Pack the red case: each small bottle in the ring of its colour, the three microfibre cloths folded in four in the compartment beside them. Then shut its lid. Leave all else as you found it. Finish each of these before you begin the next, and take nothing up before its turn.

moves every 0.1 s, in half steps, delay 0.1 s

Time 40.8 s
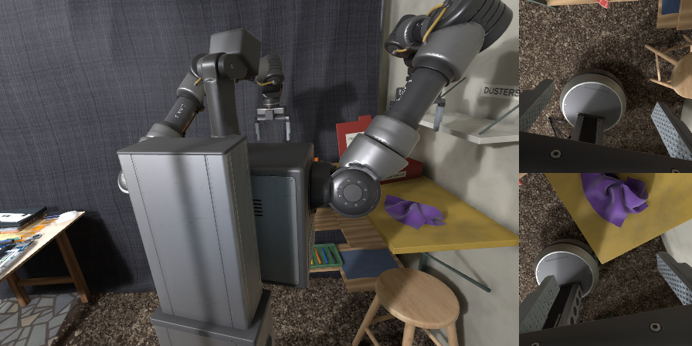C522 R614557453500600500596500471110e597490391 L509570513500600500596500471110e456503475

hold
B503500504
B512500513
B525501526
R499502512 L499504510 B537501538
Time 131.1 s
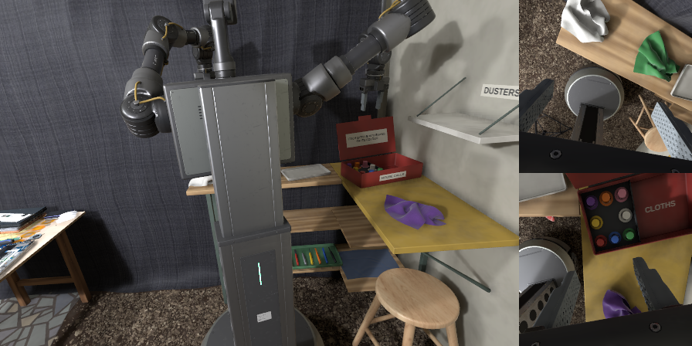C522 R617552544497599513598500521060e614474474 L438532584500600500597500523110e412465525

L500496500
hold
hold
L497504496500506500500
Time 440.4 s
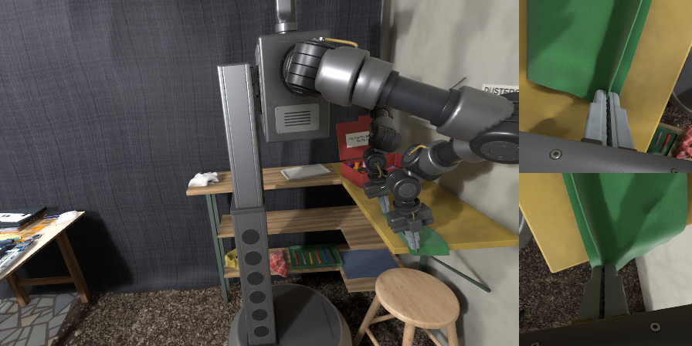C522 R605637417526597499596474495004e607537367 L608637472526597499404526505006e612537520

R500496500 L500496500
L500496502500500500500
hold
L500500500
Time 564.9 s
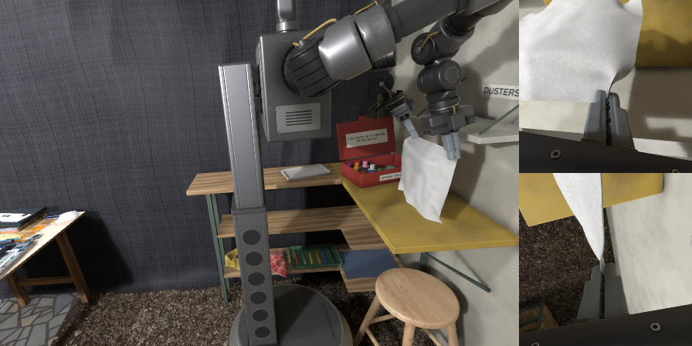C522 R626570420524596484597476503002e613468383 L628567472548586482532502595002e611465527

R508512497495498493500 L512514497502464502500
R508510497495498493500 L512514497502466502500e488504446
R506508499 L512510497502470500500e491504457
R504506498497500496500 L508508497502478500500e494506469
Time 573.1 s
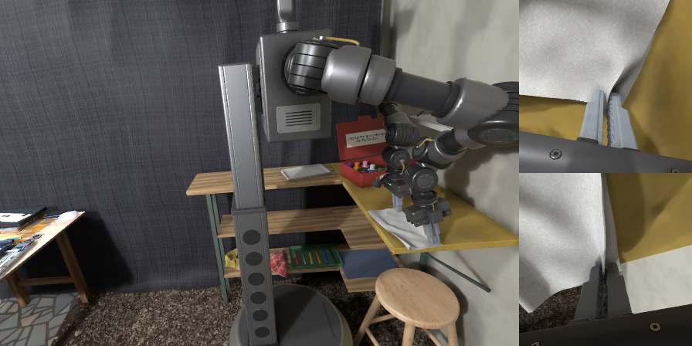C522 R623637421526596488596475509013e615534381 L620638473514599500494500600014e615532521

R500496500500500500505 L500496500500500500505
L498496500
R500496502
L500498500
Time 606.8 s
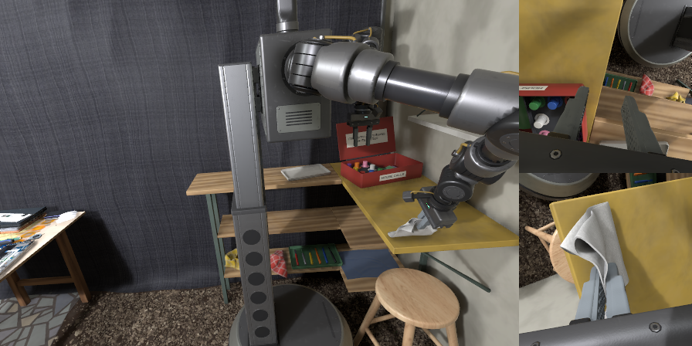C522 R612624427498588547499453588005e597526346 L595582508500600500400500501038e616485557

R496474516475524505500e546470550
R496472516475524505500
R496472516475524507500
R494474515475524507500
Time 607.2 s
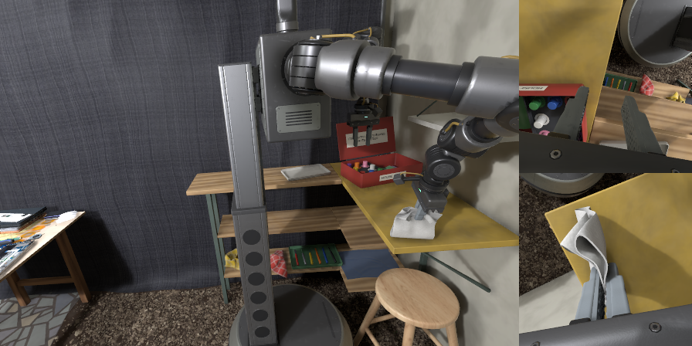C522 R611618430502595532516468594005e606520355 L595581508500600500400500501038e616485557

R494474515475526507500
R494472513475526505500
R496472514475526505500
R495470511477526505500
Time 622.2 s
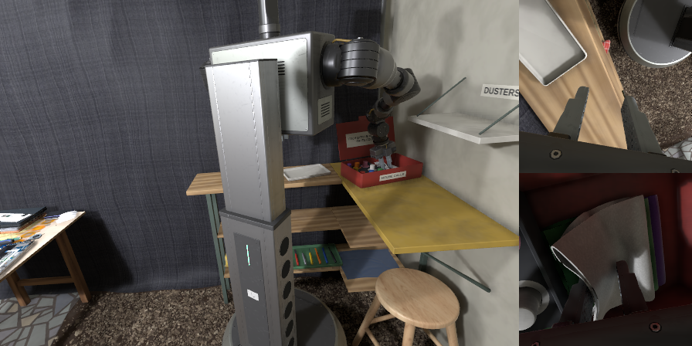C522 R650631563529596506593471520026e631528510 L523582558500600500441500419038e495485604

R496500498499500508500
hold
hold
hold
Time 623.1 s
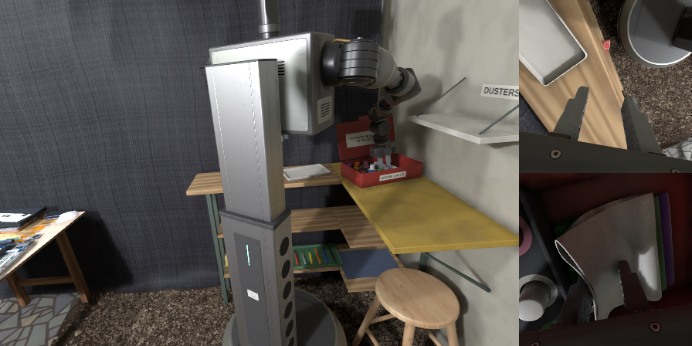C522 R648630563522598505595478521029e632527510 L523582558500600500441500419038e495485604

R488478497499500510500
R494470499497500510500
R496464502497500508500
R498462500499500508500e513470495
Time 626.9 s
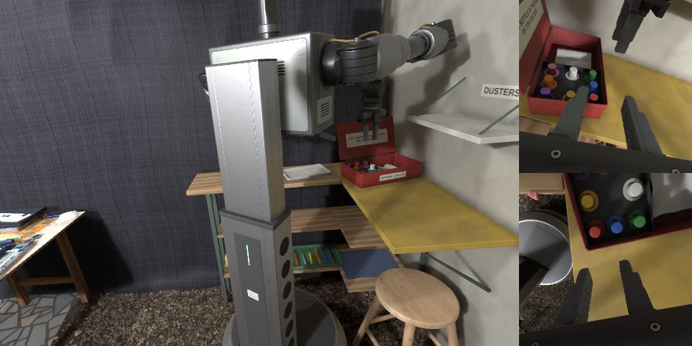C522 R616585537500600500598500522032e648492492 L577580542593536502505490401038e461576580

R499500443 L519494522492482467500
R499500443e517494462 L520496535493484473500
R499500443500500500503 L520498549494488479500
R499500443 L512498568494490483500e493488521
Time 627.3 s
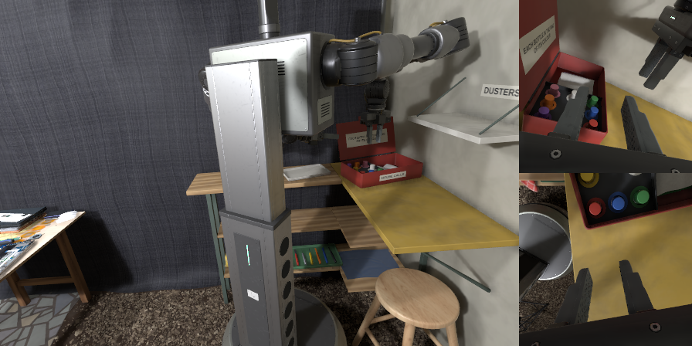C522 R616585525500600500598500522032e652492484 L581580547598517511515482403038e457586567

R499500443 L504498585496492485500
R499500443 L495496594495494489500
R499500443 L490496598497496490500
R499500441 L488494601497494490500
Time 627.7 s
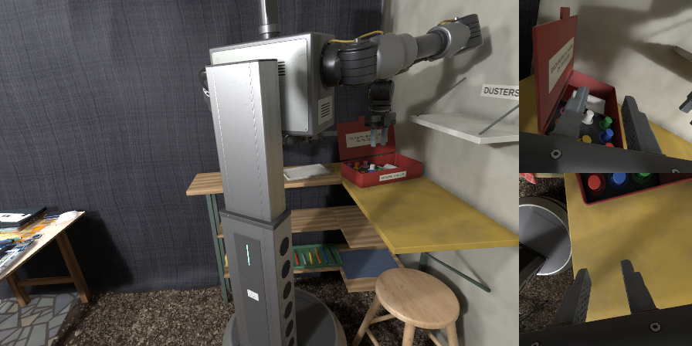C522 R616585514500600501598500522035e655492475 L583579562598508517518477404038e455582573

R499500445 L490496596497494490503
R500500454 L493496578497496492500
R500500466 L495498558497496494500
R500500482 L496498532
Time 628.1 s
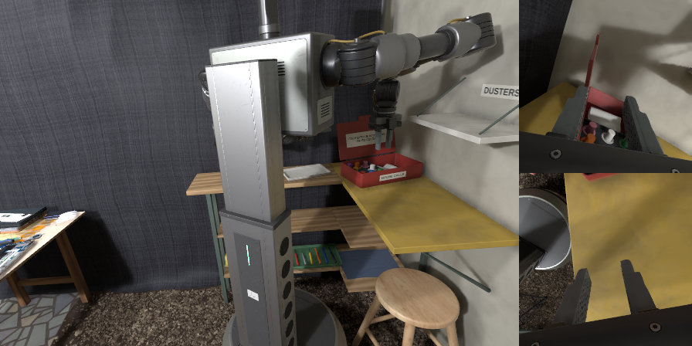C522 R615585503500600500598500522035e658493467 L581578581598501520519473406041e450577579

hold
hold
hold
hold
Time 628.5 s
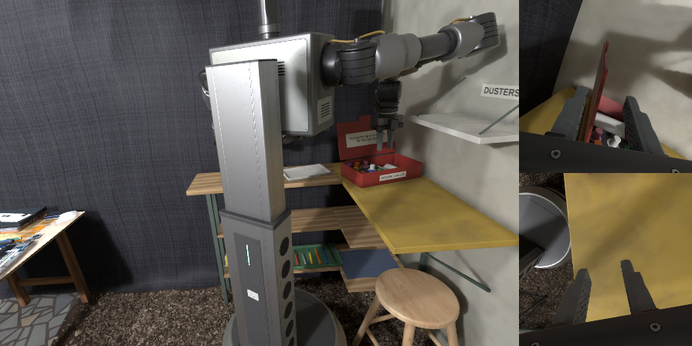C522 R615585501500600500598500522035e658493465 L580578585598500521520472406041e450576580

hold
L510502501500500500496
L518502504500500500489
L529504508e530496506
L537506509502500500490
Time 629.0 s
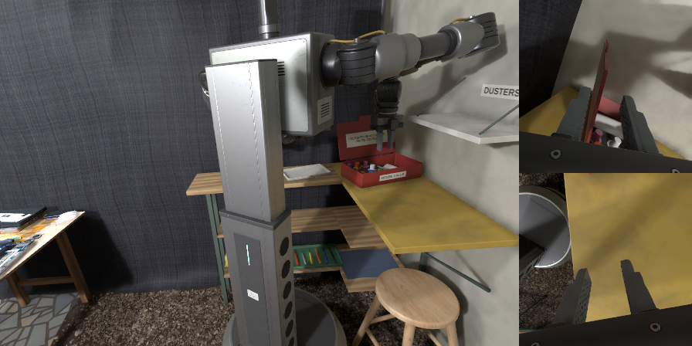C522 R615585501500600500598500522035e658493465 L582578586598500521520472406030e452577580

L543506509
L541504511502500502497
L535502510
L529500508500500500500
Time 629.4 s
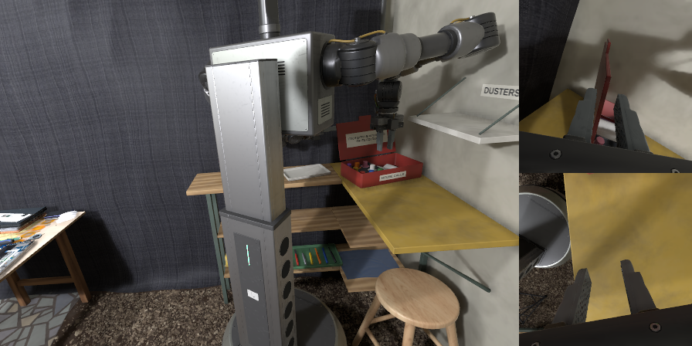C522 R616585501500600500598500522035e658493465 L591580588598500521520474406021e459576580

L526500505
L524500505500500500497
L522500505
L516500502
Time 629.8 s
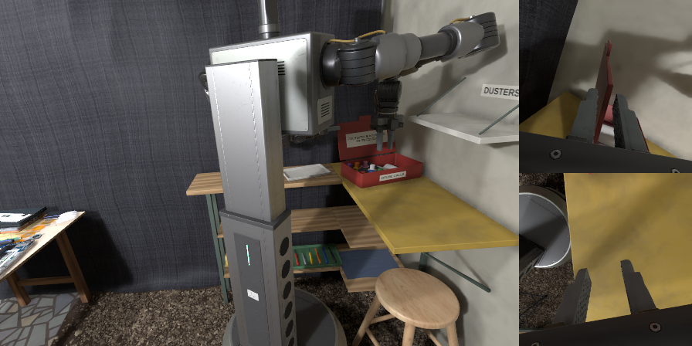C522 R615585501500600500598500522035e658493465 L596580589598500521520473406018e465576580

L508500501
hold
hold
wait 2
L500498496502500500496
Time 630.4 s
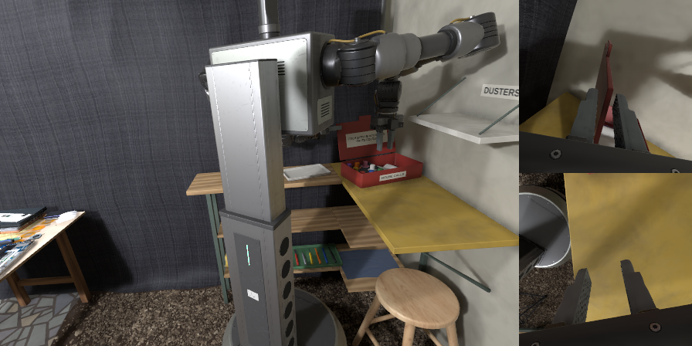C522 R615585501500600500598500522035e658493465 L598580589598500521520473406018e467576580

L503496490506500501500
L504496484510500501500
L502496484512502501500
L502496482512502503500
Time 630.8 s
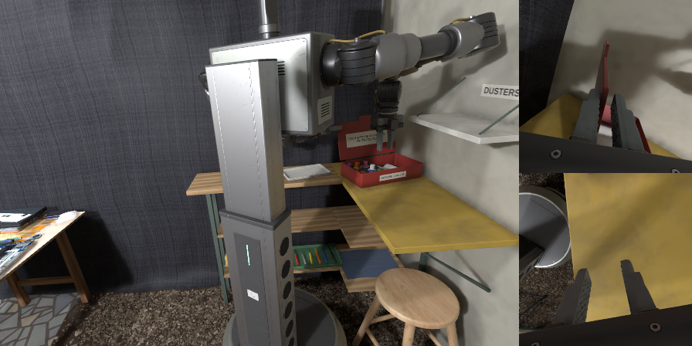C522 R615585501500600500598500522035e658493465 L598579588598500521520477405014e468576580

L504494480514502504500
L505496476516502504500
L505496472518502502500
L506496470520502502500
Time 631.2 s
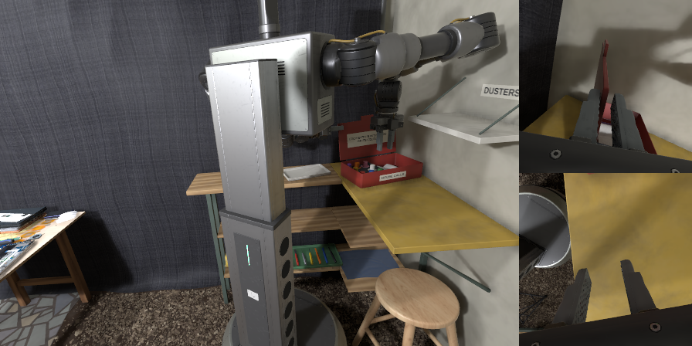C522 R615585501500600500598500522035e658493465 L599578584598500520519487403014e468576580

L508498469522502505500
L508498467522502505500
L506500466524502505500e514498500
L506502464524502505500
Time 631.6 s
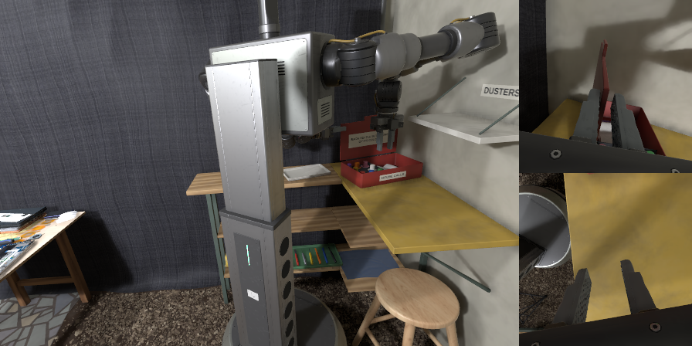C522 R615585501500600500598500522035e658493465 L600578578598500518518502402014e470577579

L509504463526502505500
L509506461525504507500
L509506461527504507500
L507510461527502507500
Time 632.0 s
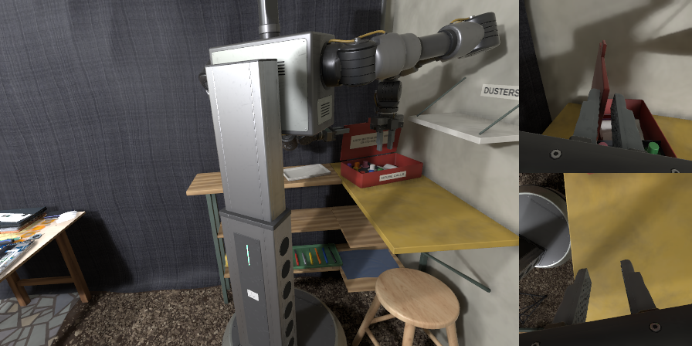C522 R615585501500600500598500522035e658493465 L602579570599501516516520403014e473577578

L509512459530502506500
L509514459529502508500
L509516461529502508500
L507520461529504508500
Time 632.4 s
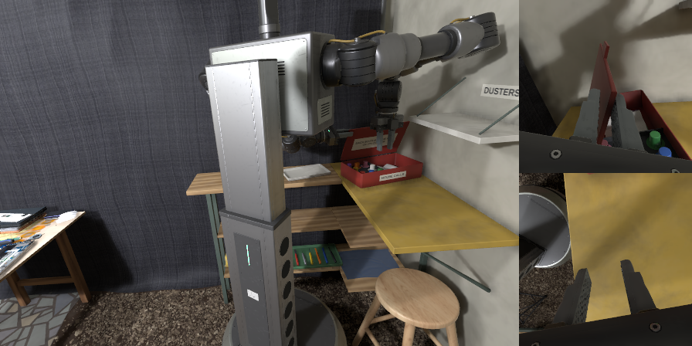C522 R615585501500600500598500522035e658493465 L604581562599503515513540409014e477578575

L507522461531504508500
L507524463531502508500
L509526463529502508500
L508530465529502510500e522502488
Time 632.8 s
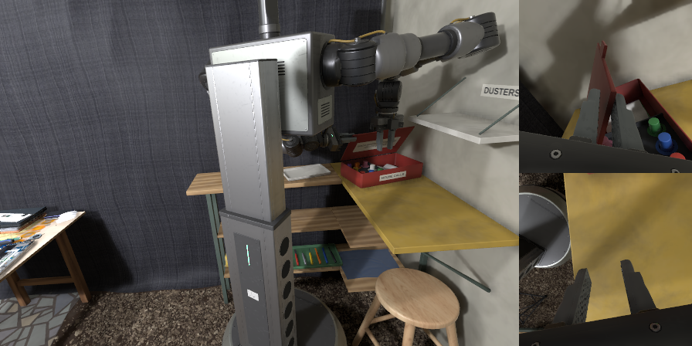C522 R615585501500600500598500522035e658493465 L605585554599505514508559420014e480580572

L506530468529502510500
L506530470529502508500
L505532472529502508500
L505532474527502507500
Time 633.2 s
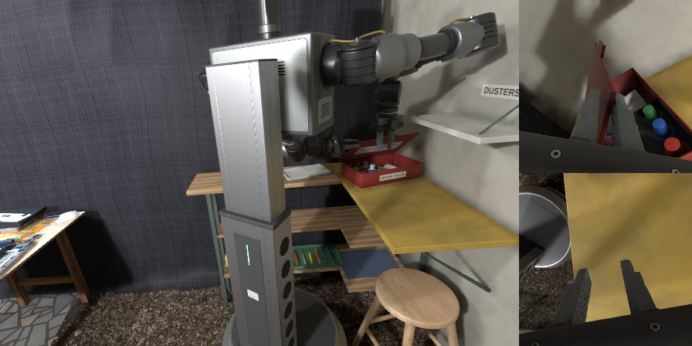C522 R616585501500600500598500522035e658493465 L607592547599508514503575434014e484580569

L505534476527502509500
L505532478525500509500
L504534480525500509500
L502532482525502507500
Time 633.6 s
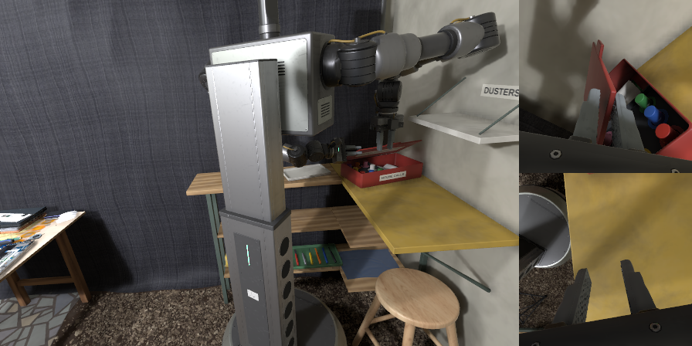C522 R615585501500600500598500522035e658493465 L608599542598512514497586449014e487582565

L502532486523502507500
L501530488521500507500
L501528490521500507500
L501528490519500506500
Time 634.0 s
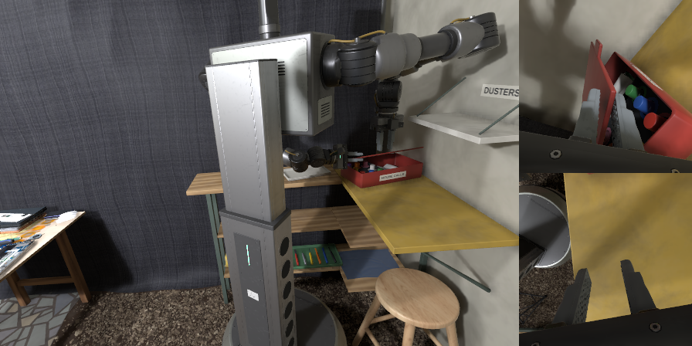C522 R615585501500600500598500522035e658493465 L609605539598514516492593465014e489583562

L501526492517500506500
L501524494515500506500
L500522496516500504500e513498493
L500520496514500504500e511498495
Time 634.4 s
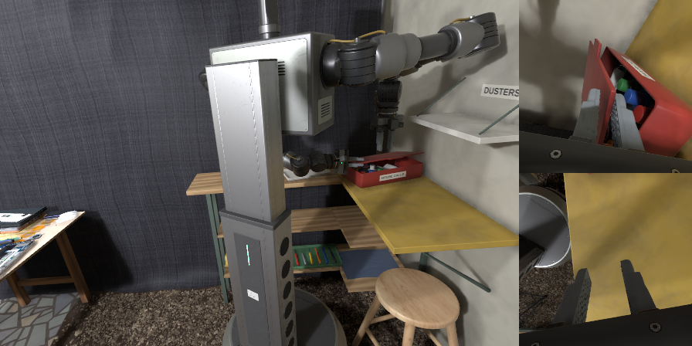C522 R616585501500600500598500522035e658493465 L609611538597516518488597477014e491584559

L500516498512500503500
L500514498510500503500
L500512498510500503500
hold
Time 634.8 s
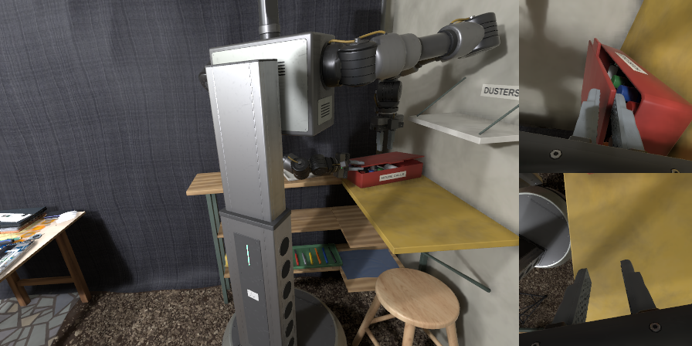C522 R616585501500600500598500522035e658493465 L609614537597517519486598486014e493584557

L500502498
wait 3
L500500500
L500502500
L500504500
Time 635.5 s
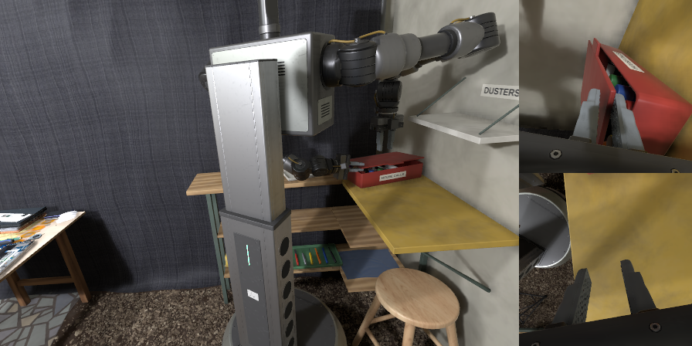C522 R615585501500600500598500522035e658493465 L609615537597517520485598488014e493584557

L498506500
L496504500
L492502499
L488500499
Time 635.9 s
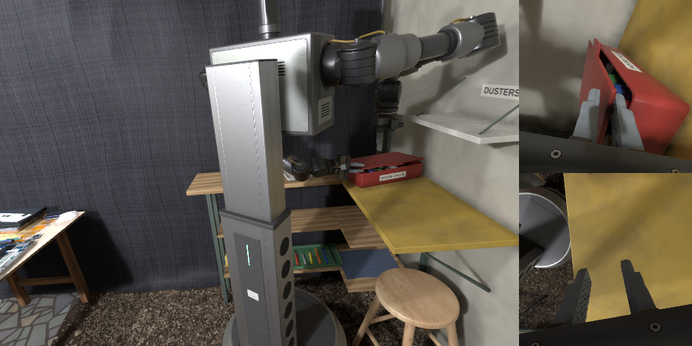C522 R616585501500600500598500522035e658493465 L609617537597517519485598488014e493584556

L484498498
L482496498
L484496496
L484496496
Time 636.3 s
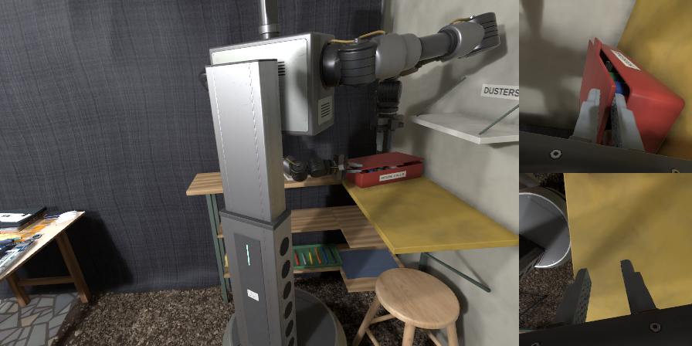C522 R616585501500600500598500522035e658493465 L606616536597517519485598488014e491585557

L482496496500500500513
L470492494
L459486493500500500528
L453484492
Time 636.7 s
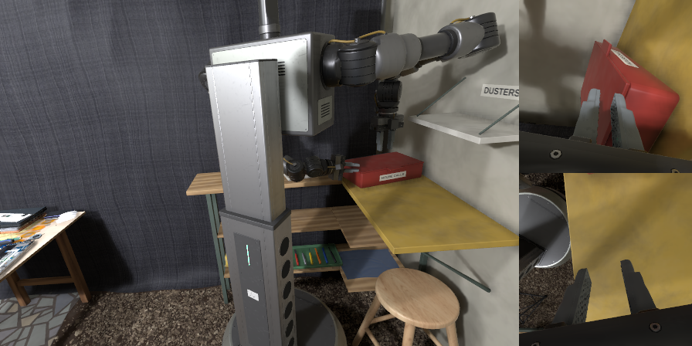C522 R616585501500600500598500522035e658493465 L602615535597517519485598488014e488585558

L453482490500500500522
L461484491
L470488494
L484494498
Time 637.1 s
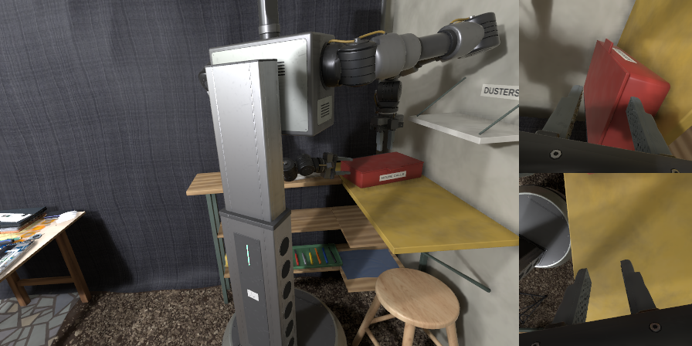C522 R615585501500600500598500522035e658493465 L593612534596518519484598488050e481586561

L494498499
hold
hold
R500498500500500500507 L488490497500500500503
R500498500500500500518 L476480495500500500510e489496511
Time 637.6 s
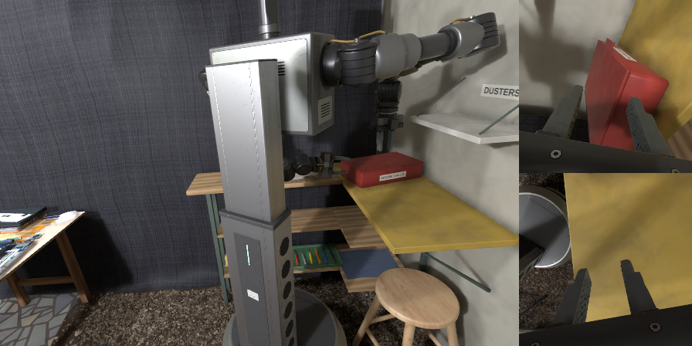C522 R615585501500600500598500522035e658493465 L591611533596518519484598488050e479587561

L461468491
R498500500500500500523 L451458490500500498506
L445454489
R498500500500500500505 L447454490500500500504
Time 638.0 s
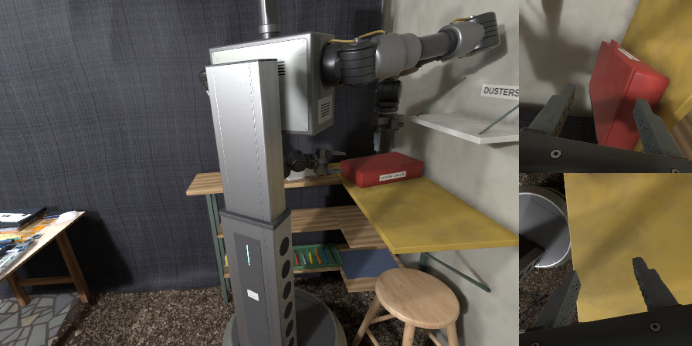C522 R616585501500600500598500522065e658493465 L584605532596518519484598488066e475586563

L457462493500500500500
R500500500 L468472494
L484486496
hold
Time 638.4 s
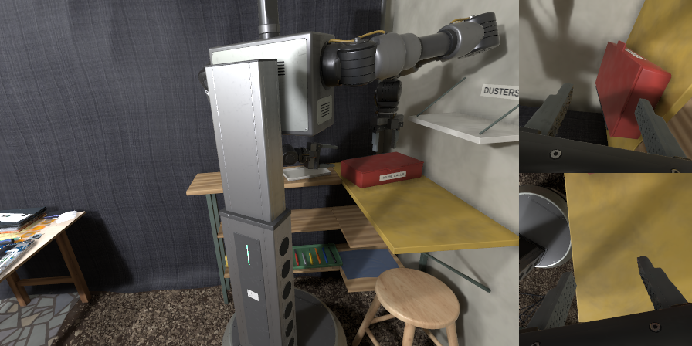C522 R615585501500600500598500522070e658493465 L575597530596518519484598488070e468587564

L500500500
hold
hold
hold
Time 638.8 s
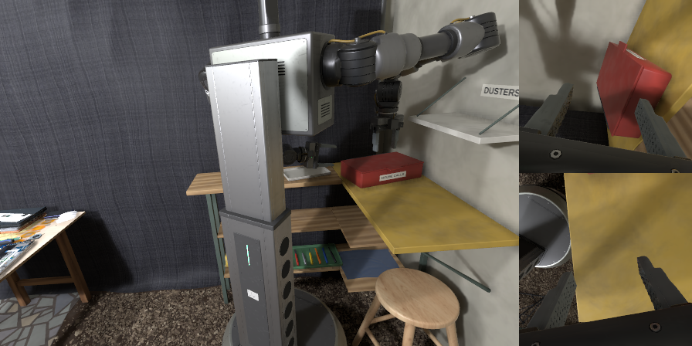C522 R615585501500600500598500522070e658493465 L574597530597518519484598488070e468587563

hold
hold
hold
hold
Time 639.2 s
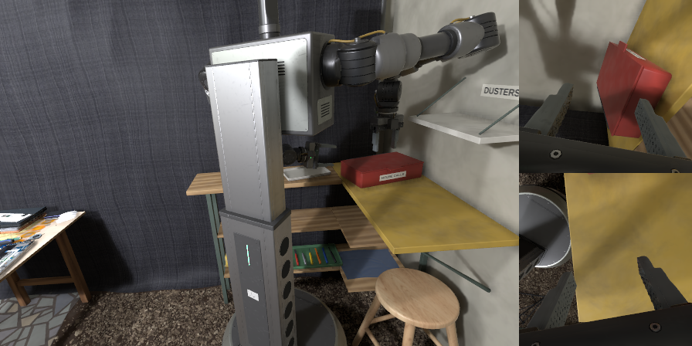C522 R615585501500600500598500522070e658493465 L574597530597518519485598488070e468587563

done
